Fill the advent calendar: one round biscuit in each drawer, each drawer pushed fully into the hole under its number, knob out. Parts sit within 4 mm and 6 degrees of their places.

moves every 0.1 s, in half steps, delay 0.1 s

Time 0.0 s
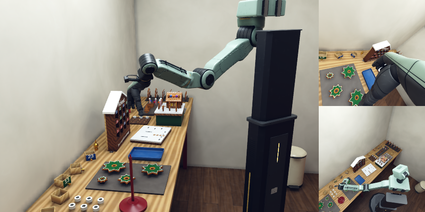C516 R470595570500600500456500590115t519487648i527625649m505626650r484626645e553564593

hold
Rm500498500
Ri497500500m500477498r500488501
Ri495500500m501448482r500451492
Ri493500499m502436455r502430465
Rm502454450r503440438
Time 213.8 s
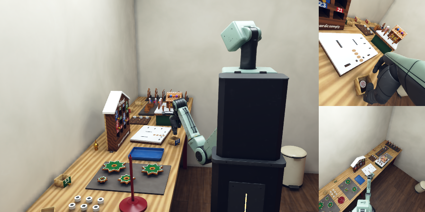C516 R521671682500600499492501600022t522528629i522586630m508552589r487548579e560669595

Rm500500501r500500501
Rt500497504i499504506
Rt500487514i497516516
Rt501473519i497530518
Rt499466514i499532510
Rt499473504
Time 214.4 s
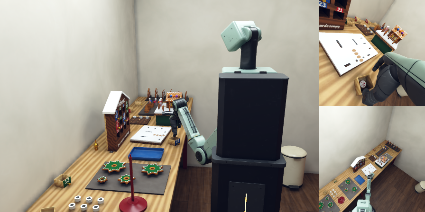C516 R521671682500600499492501600055t523508647i519611649m508552589r487548580e560669595

Rt497486499i501508499
hold
hold
R502500499501502502500t500503501i500498501
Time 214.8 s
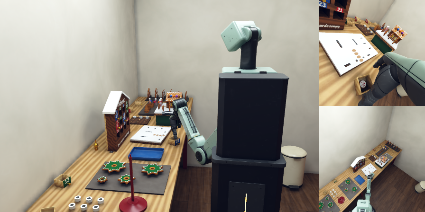C516 R521671682500600499492501600081t520487648i520623649m508552589r487548580e560669595

R505498497501506506500t500507501i500495501
R507498496500512510500t500509501i500492501
R510496494499518514500t500510500i500491500
R513496491500522516500t500510500i500490500
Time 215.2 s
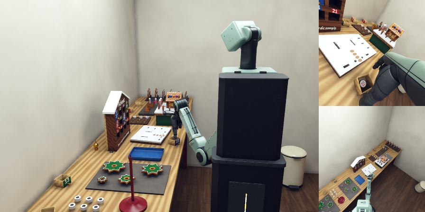C516 R522671681494600500499500600069t520496649i520616650m508552589r487548580e561670594

R513496489502526519500t500510500i500490500
R514496487503526521500t500510500i500490500
R515496487505526522500t500503500i500497500m500500499r500500499
R515496487505526520500t500499500m500501500r500500501
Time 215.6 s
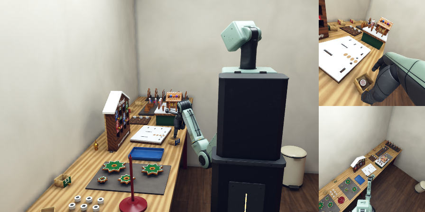C516 R524670679479598504519500598051t520508649i520603650m508552589r487548580e564673591

R515496487505528520500t500501500i500499500r500500501
R514496487507528520500t499500500i500499500m500500501r500500501
R514496487507526520500t500505500i500495500m500499498r500500497
R512496486508526518500t500501500i500498500m500499500r500500499
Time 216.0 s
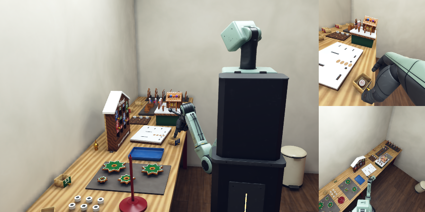C516 R527668677465593515540500592051t520508649i520603650m508553590r487548580e567677585

R512496484510526517500t500501500
R512496484510526517500t500505500i500495500m500500498r500500499
R511498488511524515500t500501500i500501500m500501501r500500501
R508504492510518511500
